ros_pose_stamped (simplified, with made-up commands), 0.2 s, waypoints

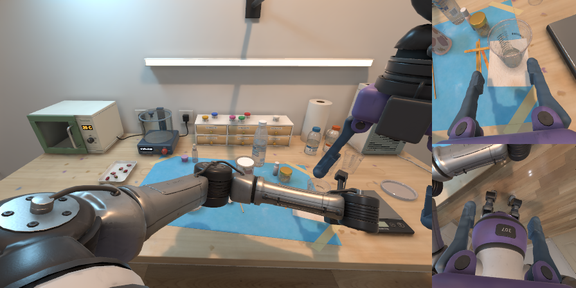R 371 66 353, 0 0 -100, 0 -100 0, 100. L 635 169 66, 58 49 -64, 65 -76 1, 84. Camera 102 65 519, 60 64 -48, 73 -69 0
right_pose: {position: {x: 0.3706, y: 0.0660, z: 0.3534}, orientation: {x: -1.000, y: 0.000, z: 0.000, w: 0.001}}
right_gripper: {position: 0.1000}
left_pose: {position: {x: 0.6352, y: 0.1688, z: 0.0664}, orientation: {x: -0.850, y: -0.315, z: -0.396, w: 0.144}}
left_gripper: {position: 0.0838}

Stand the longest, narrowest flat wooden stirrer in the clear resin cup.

right_pose: {position: {x: 0.3706, y: 0.0668, z: 0.3533}, orientation: {x: -1.000, y: 0.000, z: 0.000, w: 0.000}}
left_pose: {position: {x: 0.6049, y: 0.2014, z: 0.0596}, orientation: {x: -0.875, y: -0.328, z: -0.335, w: 0.124}}
